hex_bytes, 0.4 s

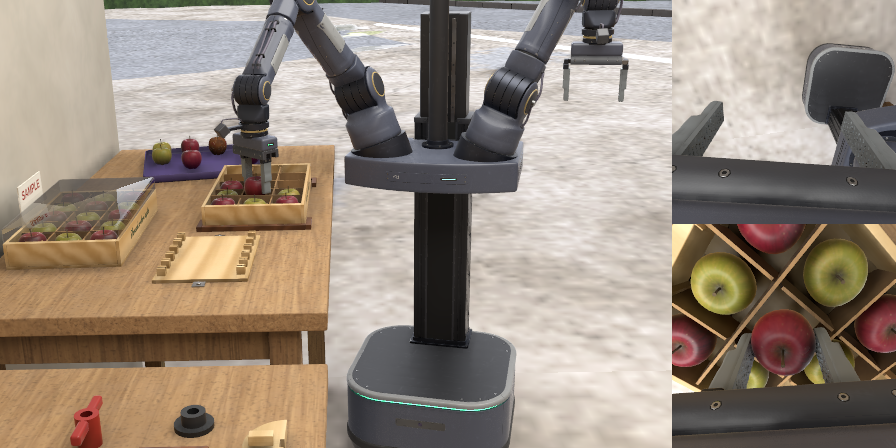R -197 511 1880, 0 100 0, -70 0 71, 54. L 585 327 1921, 0 100 0, -97 0 26, 110. Base. Camera 578, -1 31 95, 100 3 0

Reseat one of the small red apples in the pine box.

8C4A806738008008009148007FC801800800800000800800800
